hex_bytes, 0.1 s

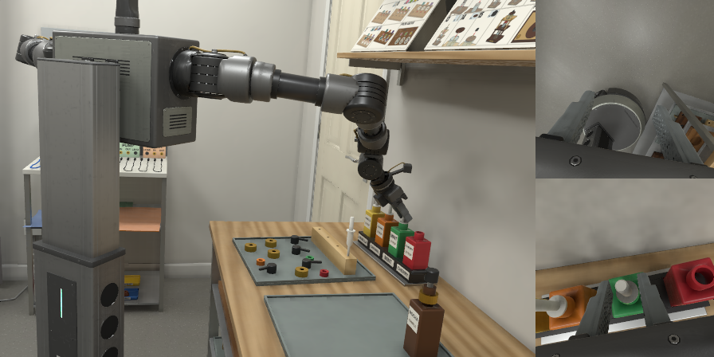R 451 426 1483, 62 76 16, 26 0 -97, 30. L -626 364 1937, 0 100 0, 96 0 28, 68. Base. Camera 598, 2 22 97, 100 -7 0

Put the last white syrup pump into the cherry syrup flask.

7AD8247228067F4805ACB80080080080080080062E800800800
